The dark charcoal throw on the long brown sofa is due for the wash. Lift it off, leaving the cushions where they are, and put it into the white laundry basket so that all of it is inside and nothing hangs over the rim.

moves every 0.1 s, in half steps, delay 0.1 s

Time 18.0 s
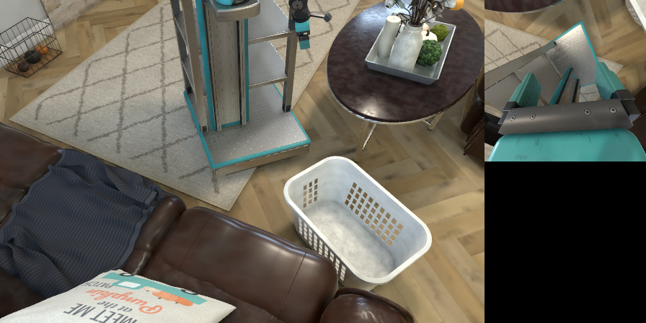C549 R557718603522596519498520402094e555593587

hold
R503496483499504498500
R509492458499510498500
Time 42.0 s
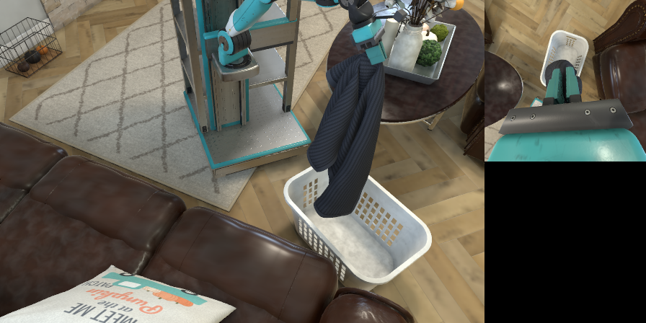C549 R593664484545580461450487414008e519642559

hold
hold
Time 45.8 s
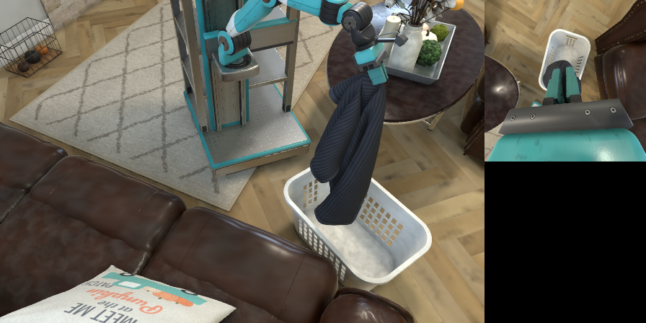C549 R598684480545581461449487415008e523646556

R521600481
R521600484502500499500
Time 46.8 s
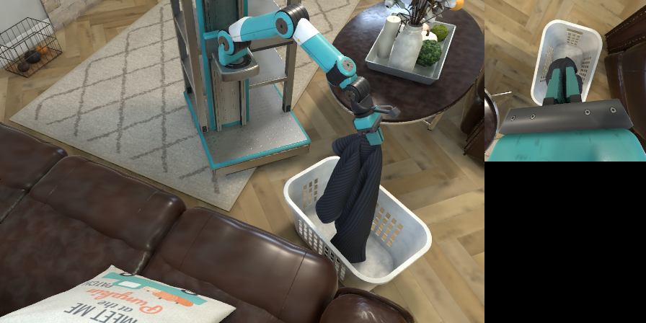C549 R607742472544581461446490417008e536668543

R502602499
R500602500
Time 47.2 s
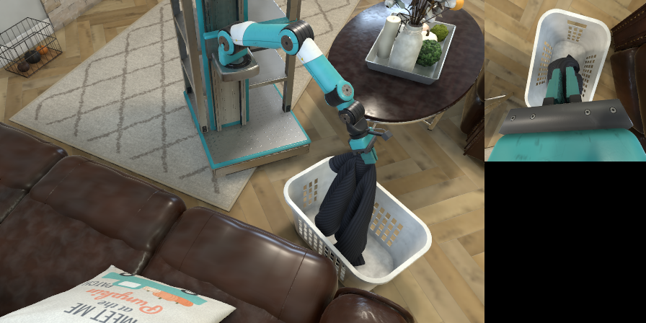C549 R607765472544581461445490417008e540681538

R496606505502502499500
R494604506
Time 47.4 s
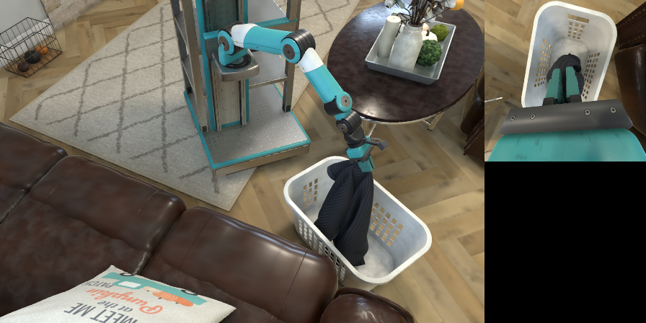C549 R607777473544581461444491417008e542688536

R491604508
R490602511
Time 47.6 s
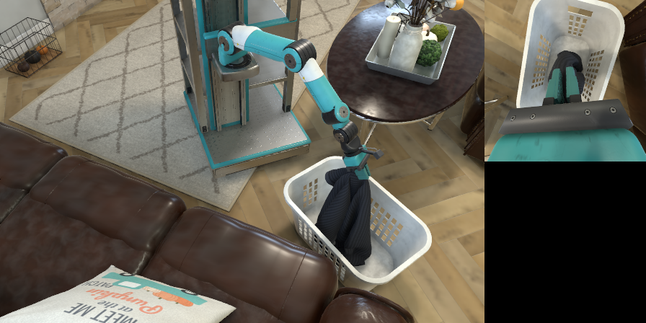C549 R606789473544581461444491417008e544696535

R490604511
R489604512
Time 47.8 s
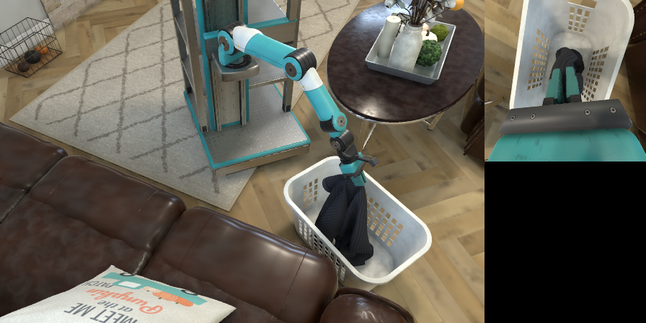C549 R605800475544581461444491417008e544705534

R487604513
R487600516
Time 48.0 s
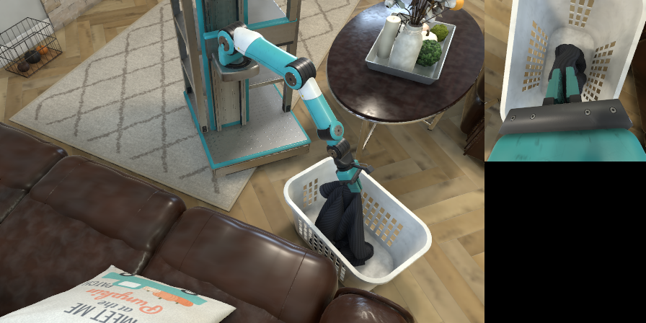C549 R604812476544581461444491417008e545715534

R485602517
R485602517
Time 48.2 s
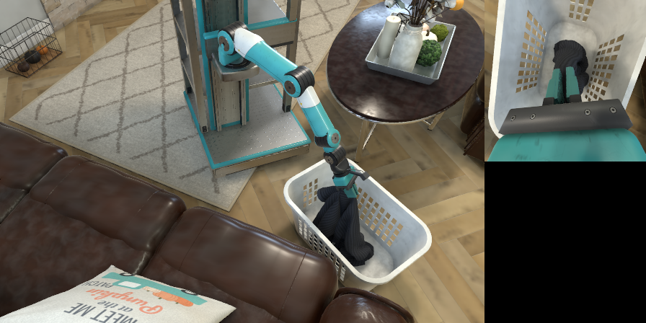C549 R602824478544581461444491417008e544725534

R487588516
R485582517
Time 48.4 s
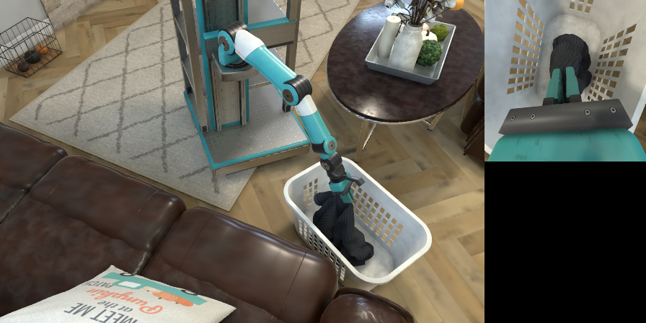C549 R600834480544581461444491417008e543734536

R488568515
R489560512
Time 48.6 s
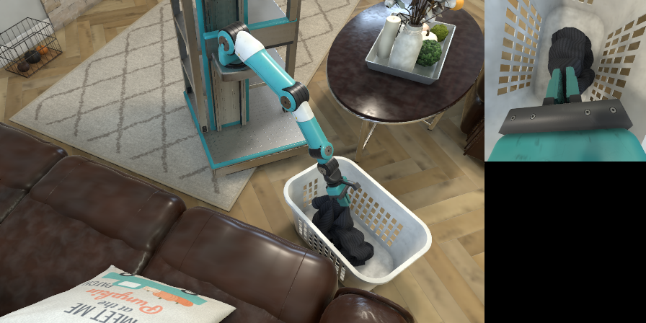C549 R599842481544581461444491417008e541743538

R492548510
R491538508
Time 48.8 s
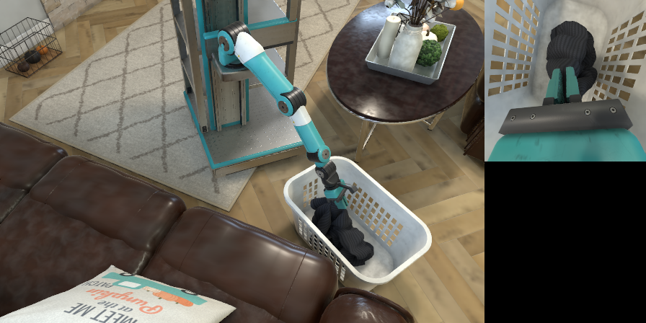C549 R598847482544581461444491417008e539750540

R496520505
R498506501
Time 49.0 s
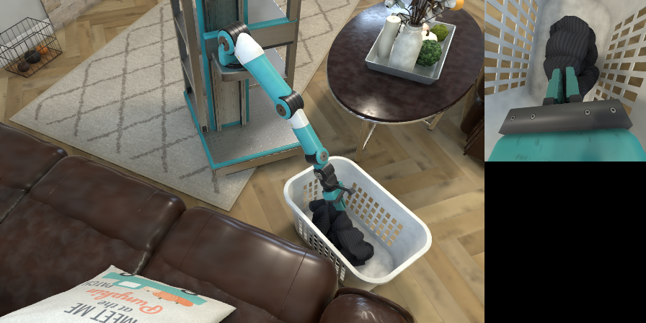C549 R598850483544581461444491417008e539752541

R500500500502500499500
R500500500
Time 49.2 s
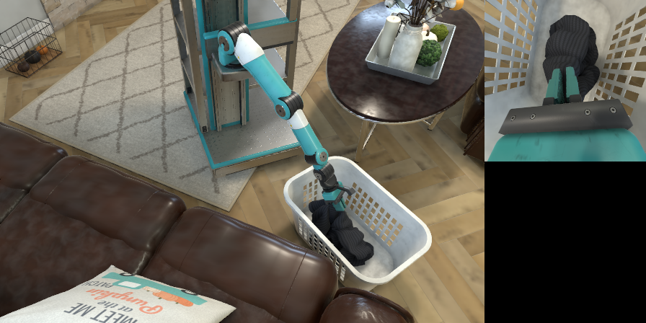C549 R598850483544581461444491417008e538753541

hold
hold
hold
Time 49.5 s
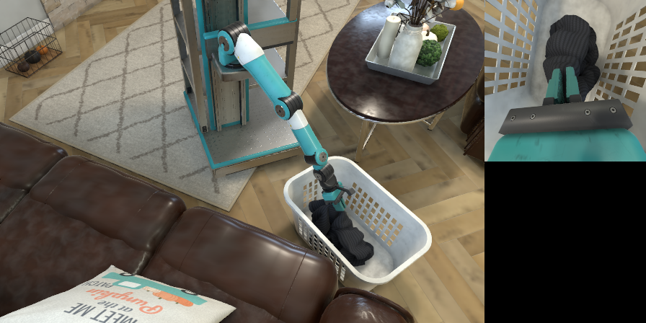C549 R598850483544581462444491417008e538753541

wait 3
R500500500500500500540
R500500500500500500540
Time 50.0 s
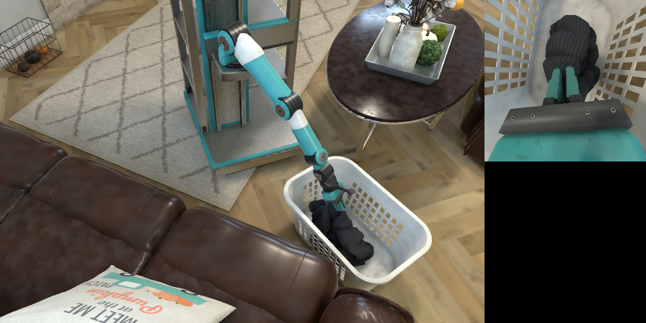C549 R598850483544581462444491417009e538753541

R500500500500500500536
hold
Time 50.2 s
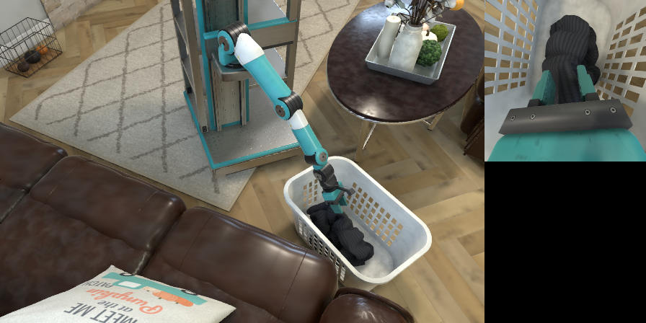C549 R598850483544581461444491417055e538753541

hold
hold
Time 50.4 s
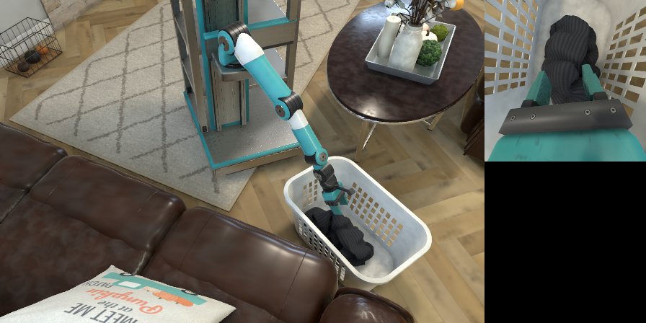C549 R598850483544581461444491417055e538753541

R498494501500500500519
R494474506
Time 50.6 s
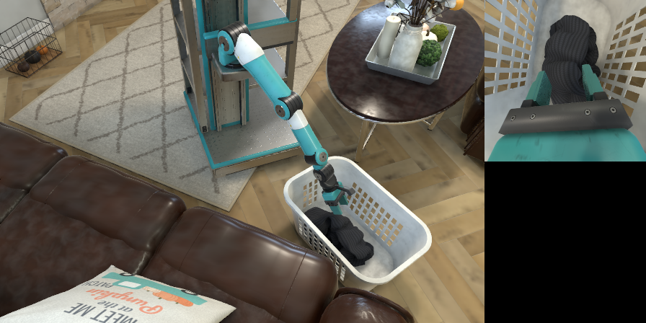C549 R597850483544581461444491417074e538752541

R490448511501500502505
R485428514
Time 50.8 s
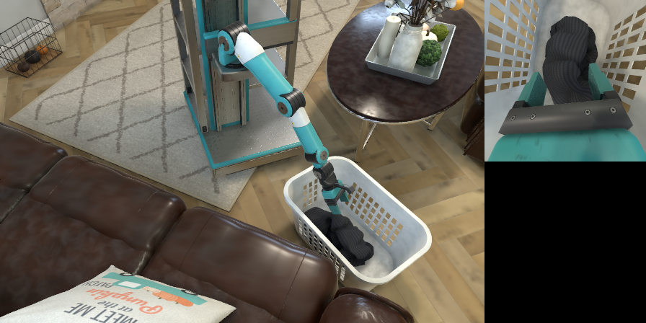C549 R597846484544581461444491418079e540748539

R482414519502502503505
R480410520504502502500
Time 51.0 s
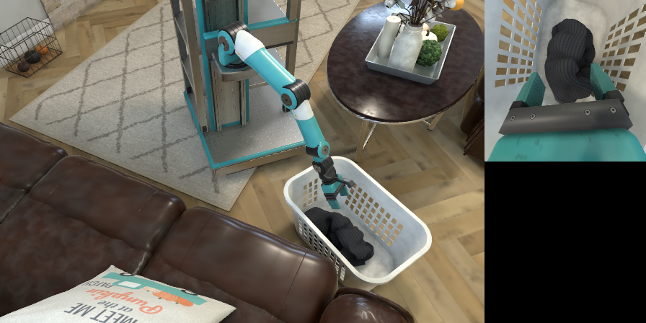C549 R594835486543582462444491418084e544728535

R480408520504500502505
R480410518
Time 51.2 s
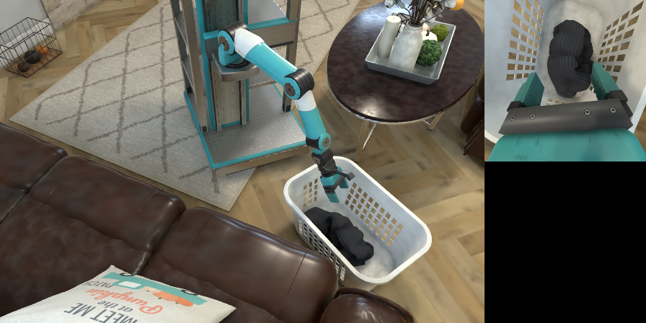C549 R592825488543582463444492418089e545716534

R483416518502500503503
R485430517
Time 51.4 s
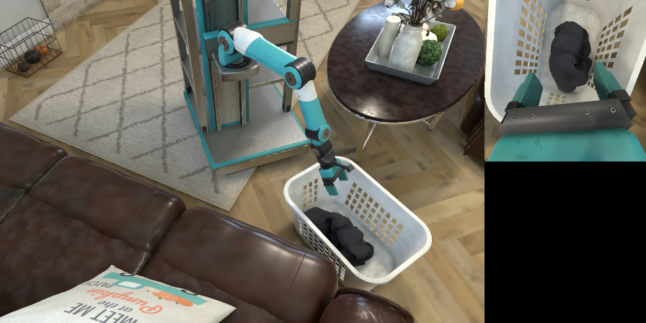C549 R590816490542583463444492418092e544705534

R487438513502500503500
R489452509
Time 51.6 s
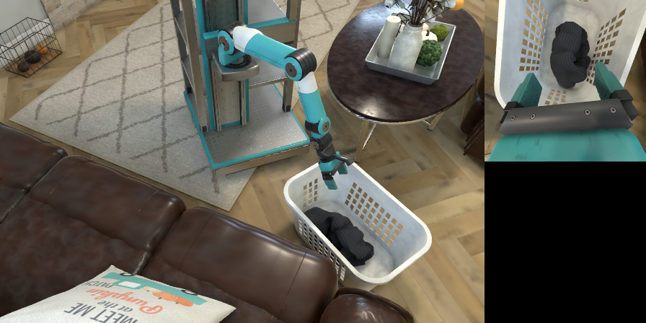C549 R589809492541583463444492418092e544697535

R493466507
R496482505
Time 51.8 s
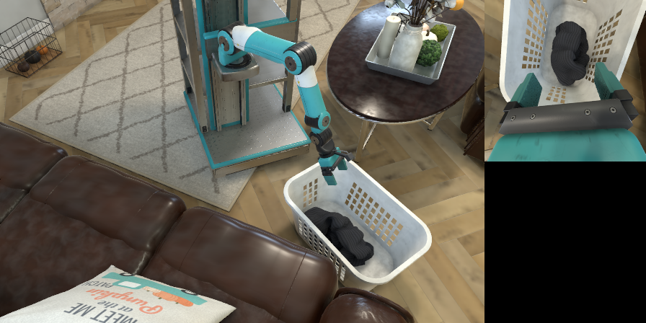C549 R588805493541584464444492418092e543693536

hold
hold
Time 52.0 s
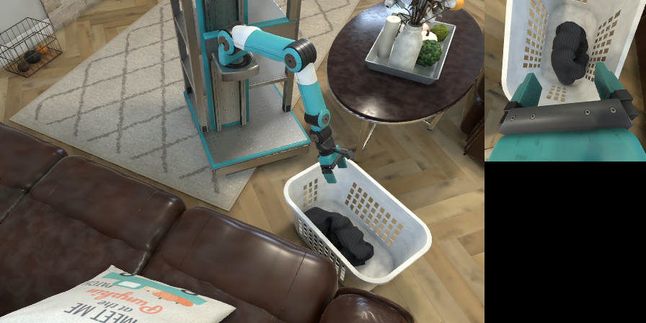C549 R588804493541584464444492418092e543692536

hold
hold
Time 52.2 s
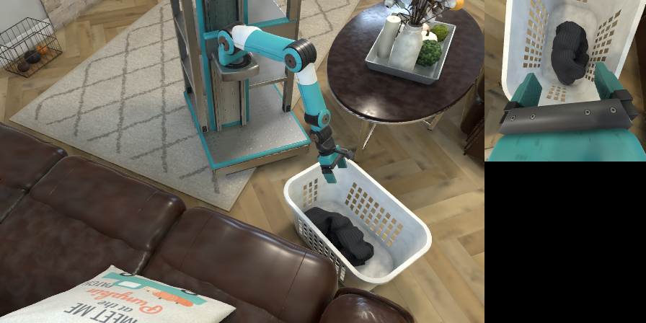C549 R588804493541584464444492418092e543693536

hold
hold
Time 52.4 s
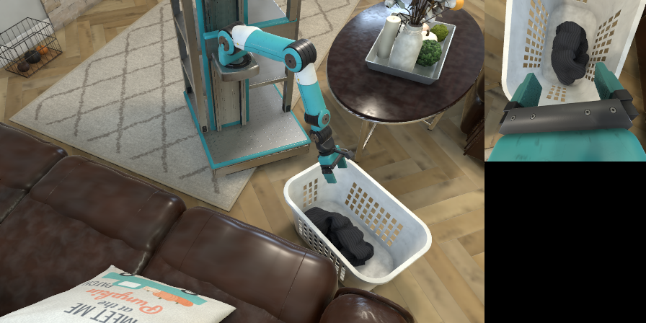C549 R588804493541584464444492418092e543693536

hold
hold
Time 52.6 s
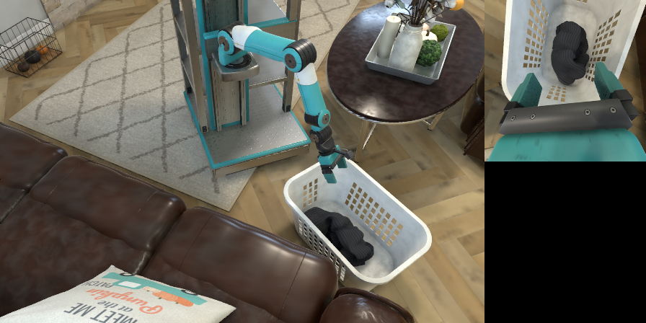C549 R588804493541584464444492418092e543693536

done
